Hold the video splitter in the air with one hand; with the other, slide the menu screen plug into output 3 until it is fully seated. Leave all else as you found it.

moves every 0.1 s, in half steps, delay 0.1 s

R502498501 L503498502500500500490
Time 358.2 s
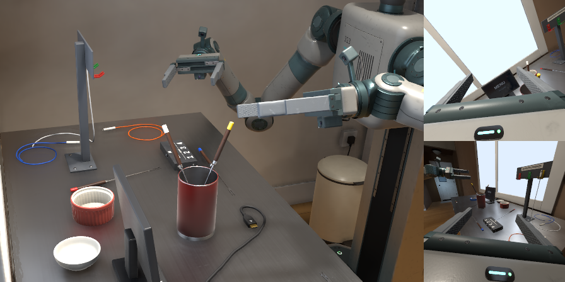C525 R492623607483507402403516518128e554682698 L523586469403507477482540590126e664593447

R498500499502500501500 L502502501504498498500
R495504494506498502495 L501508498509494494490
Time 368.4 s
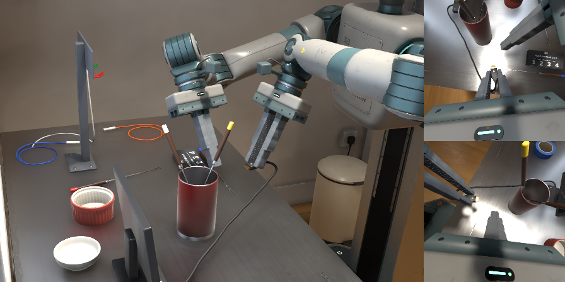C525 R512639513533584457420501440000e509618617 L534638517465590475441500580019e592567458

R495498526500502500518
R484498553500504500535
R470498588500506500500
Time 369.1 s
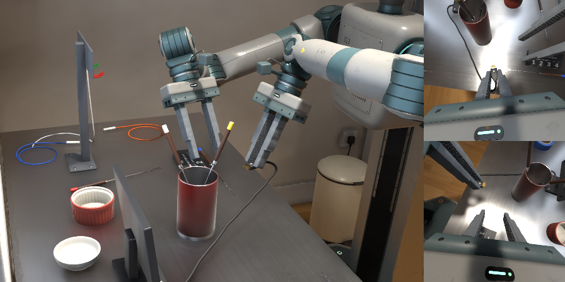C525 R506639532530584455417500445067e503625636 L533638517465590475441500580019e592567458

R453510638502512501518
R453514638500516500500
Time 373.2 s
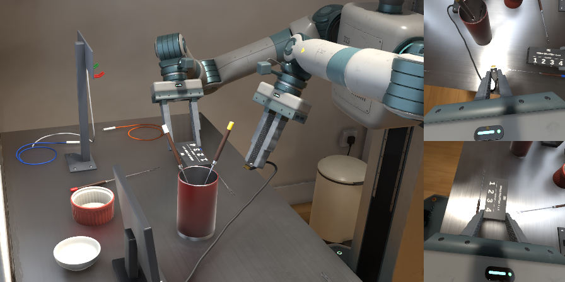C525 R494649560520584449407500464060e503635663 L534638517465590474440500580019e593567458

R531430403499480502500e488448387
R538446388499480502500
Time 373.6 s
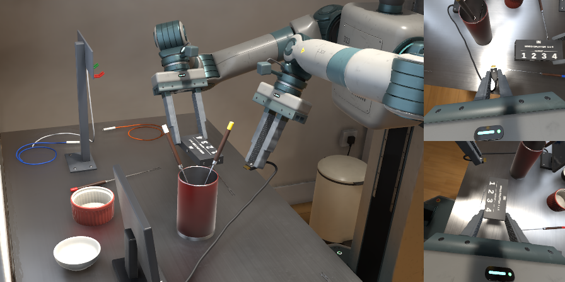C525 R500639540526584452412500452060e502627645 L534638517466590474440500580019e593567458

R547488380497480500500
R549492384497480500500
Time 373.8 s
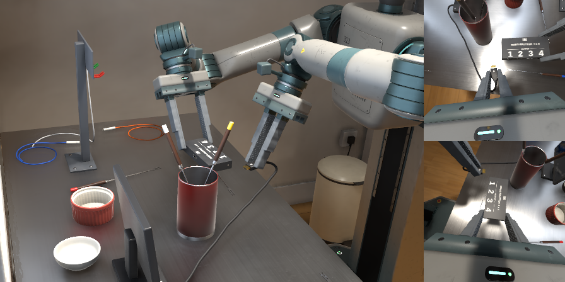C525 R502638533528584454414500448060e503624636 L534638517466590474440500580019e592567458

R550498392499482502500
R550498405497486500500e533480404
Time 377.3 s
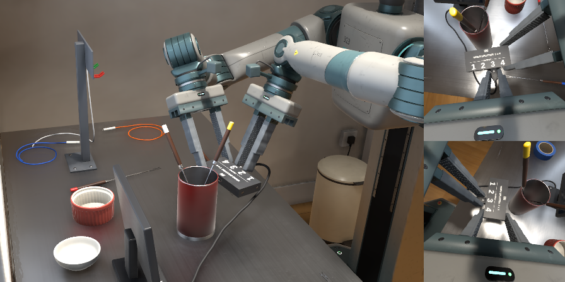C525 R513639513533584457420500439060e509619617 L527638512466591476440499580019e595568457

hold
L501496506
L498496503499502502510
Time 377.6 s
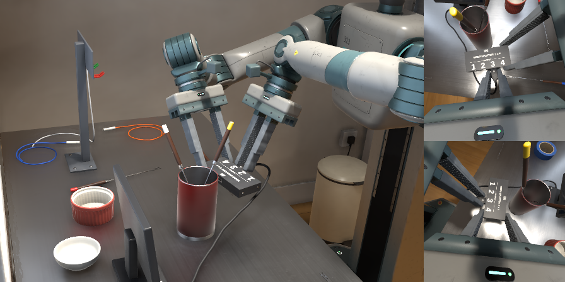C525 R513639513533584457420500439060e509619617 L527638513466591476440499580019e595568457

L499496502499502502509
hold
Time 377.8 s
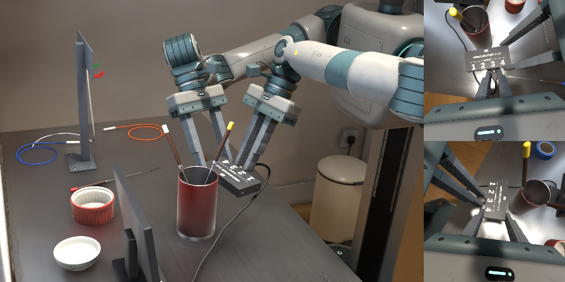C525 R512639513533584457420500440060e509619617 L527638513465591476441498581029e595568457

hold
L502494504
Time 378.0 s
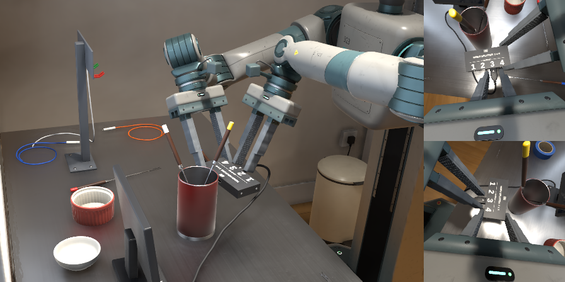C525 R512639513532584456420500440060e509619617 L527638512465591476441499581029e595568457

L508480509
R501496506 L516460515500500500507
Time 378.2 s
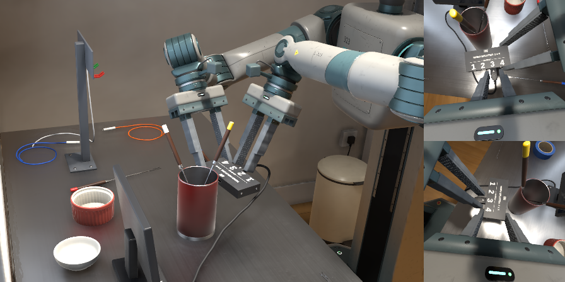C525 R513639513532584456420500440060e509619617 L527638512465591476441498581028e595567457

R496500522498506499500 L526436525
R488504542498512499500 L536418535500500500508
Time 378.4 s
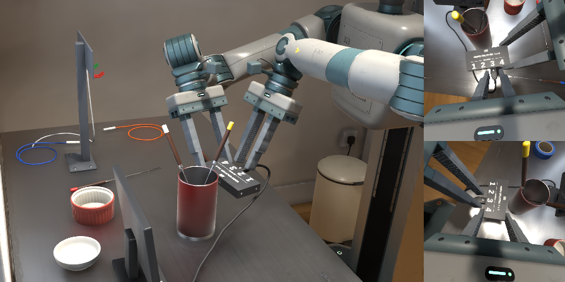C525 R512639513532584456420500440060e509619617 L528634513465590476441498581035e595565458

R479514557498524499500 L540416543
R474522563500534497500 L536424548500500500507
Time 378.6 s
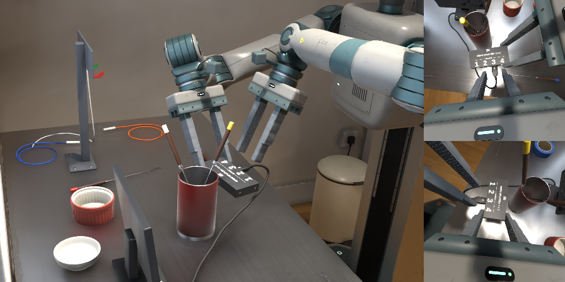C525 R511640516530584455417500444060e507622622 L531628516465590476441498581043e595560459

R474534558501540498500 L530442543
R476546547501540498500 L522460537
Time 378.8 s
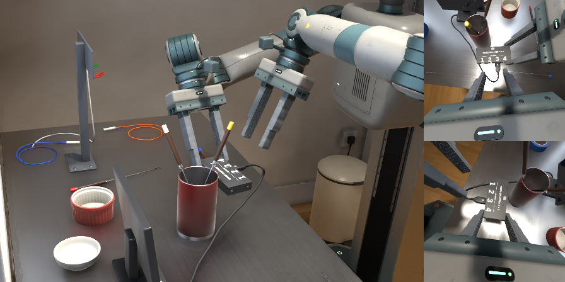C525 R509642521526584452412500452060e506626628 L534622520464590476441498581050e595557460

R479560534501532498500 L515476524
R480570523501524498500
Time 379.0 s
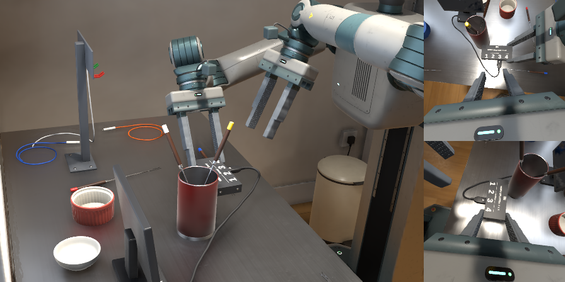C525 R507646524520584450407500463060e506630633 L536619523464590476441498581050e594554462

R485566513
R491556506500508500500 L502498504
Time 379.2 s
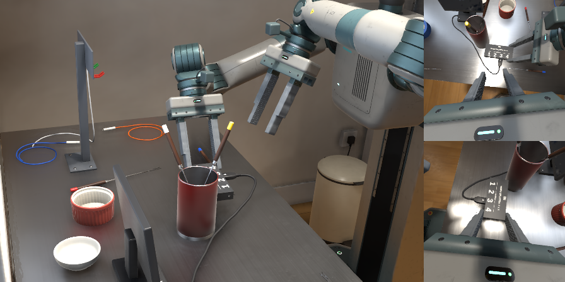C525 R505652526518584449405501469060e507634635 L536618523464590476441498581050e594554462

R495536504e512530507
R500522503e510522503
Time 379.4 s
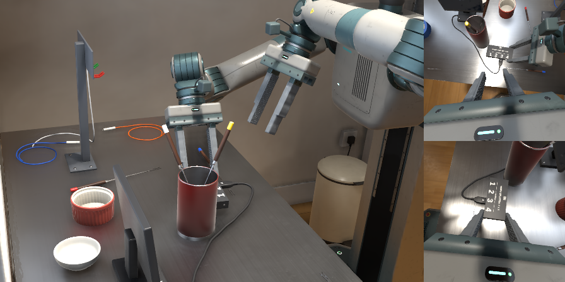C525 R504656526517584449404501471060e508636636 L536618523465591476441498581050e594554462

R500510503497500500500
hold
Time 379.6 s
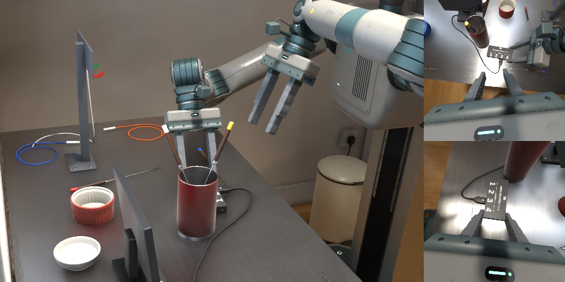C525 R504658526516584448404501471060e508638637 L536618523465591476441498581050e594554462

hold
hold
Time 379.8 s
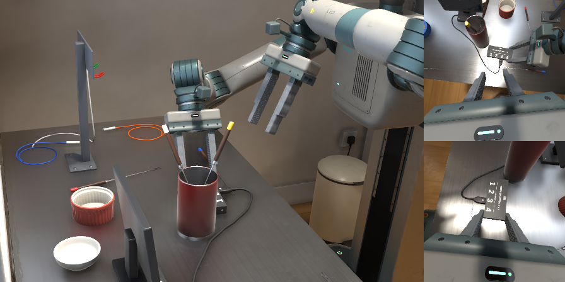C525 R504659526516584448404501471060e509638637 L536618523465591476441498581050e594554462

hold
hold
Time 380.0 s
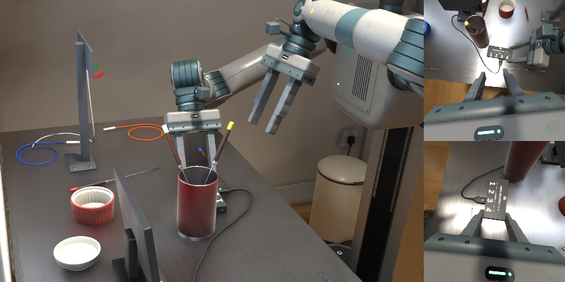C525 R504659526516584448404500471060e509638637 L536618523465591476441498581050e594554462

hold
L502498504
L501496506
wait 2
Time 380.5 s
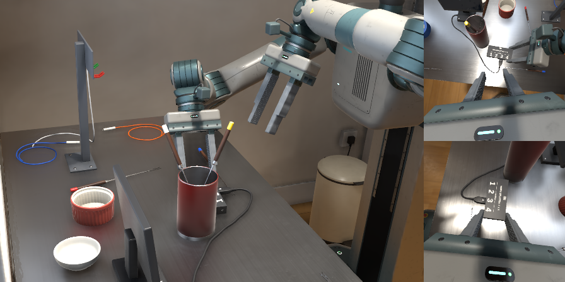C525 R504659526516584448404500471060e509638637 L536618524465591476441498581050e593554462

hold
hold
R503498502502500501516
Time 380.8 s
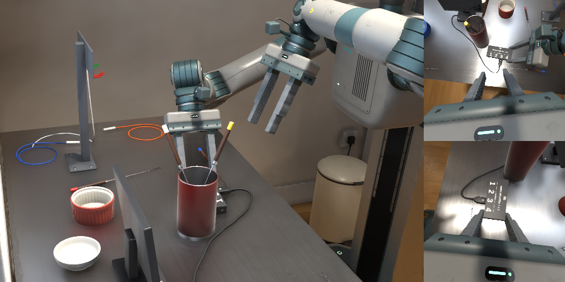C525 R504659526516584448404500471060e509638637 L536618524465591476441498581050e593554462

hold
hold
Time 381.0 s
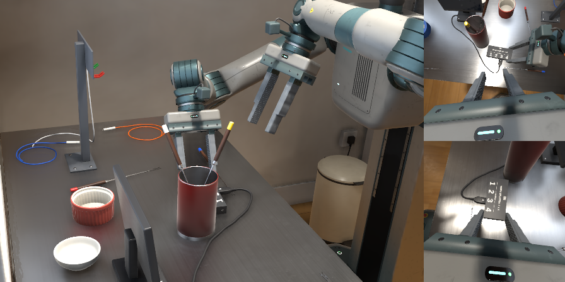C525 R504659526516584448404500471076e509638637 L536618524465591476441498581050e593554462

hold
R498488509500500500504
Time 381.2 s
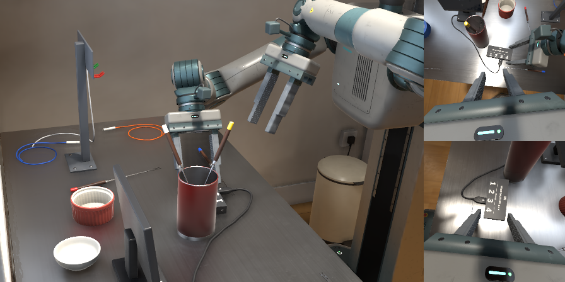C525 R504659526516584448404500471076e508638637 L536618524465591476441498581050e593554462

R497470520
R497444540500500500503
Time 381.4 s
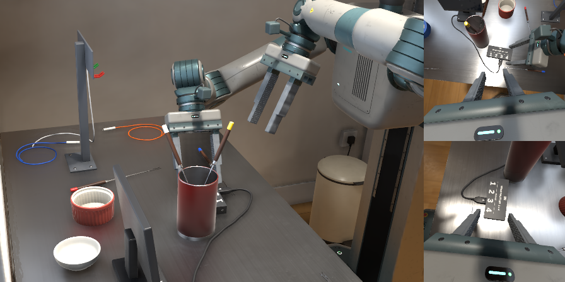C525 R504658527516584448404500471080e508638637 L536618524465591476441498581050e593554462

R501422558
R508412572500500500504
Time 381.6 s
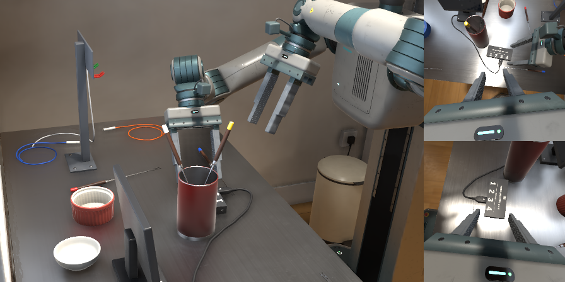C525 R504652531516584448404500471083e506635640 L536618524465591477441498581050e593554462

R520418576
R528436569500500500503
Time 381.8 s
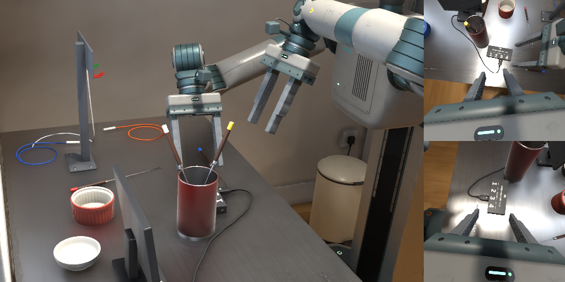C525 R505645537516584448404500471087e504633644 L536618524465591476441498581050e593554462

R530454556
R525472539
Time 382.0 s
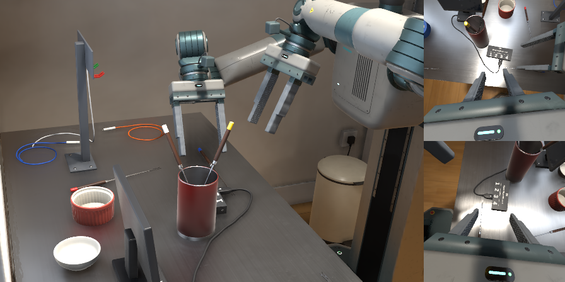C525 R506642541515584448404500471090e503632647 L536618524465591476441498581050e593554462

hold
hold
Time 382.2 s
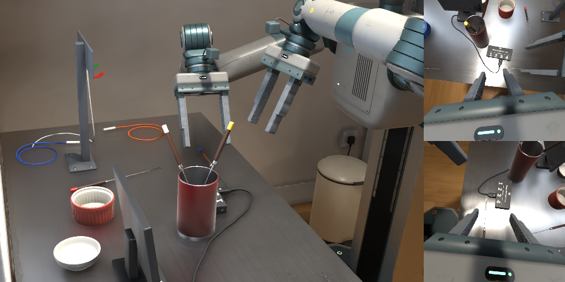C525 R508640544515584448404500471090e503631648 L536618524465591476441498581050e593554462

hold
hold
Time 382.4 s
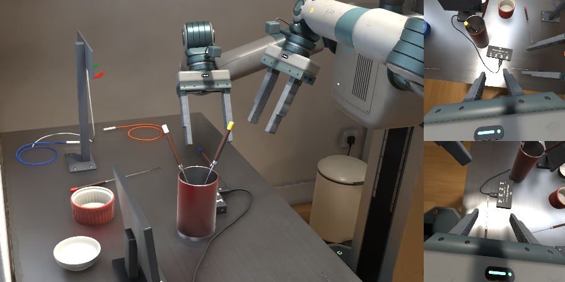C525 R509639544516584448404500471090e503631649 L536618524465591476441498581050e593554462

hold
hold
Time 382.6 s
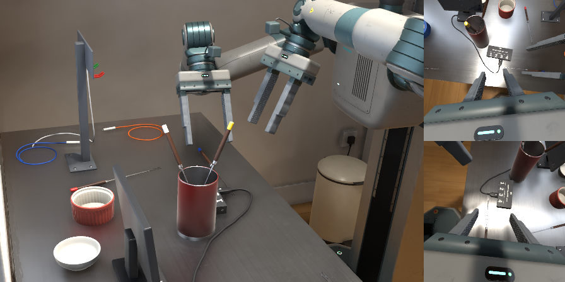C525 R509639544516584448404500471090e503631649 L536618524465591476441498581050e593554462

hold
hold
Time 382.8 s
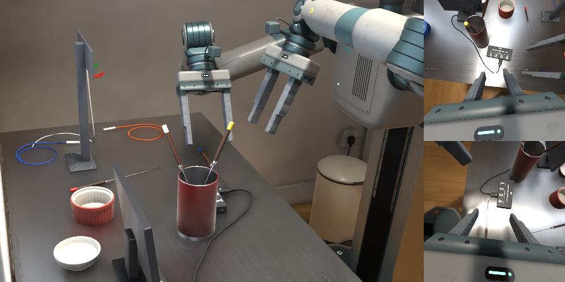C525 R509639544516584448404500471090e503631649 L536618524465591476441498581050e593554462

hold
hold
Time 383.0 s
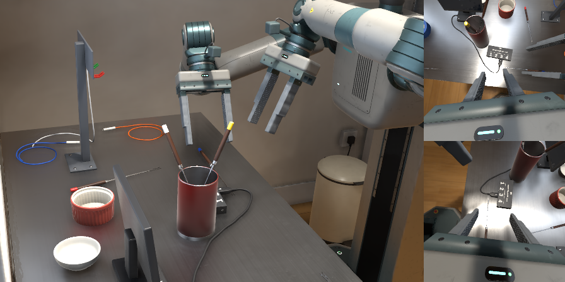C525 R509639544516584448404500471090e503631649 L536618524465591476441498581050e593554462

done
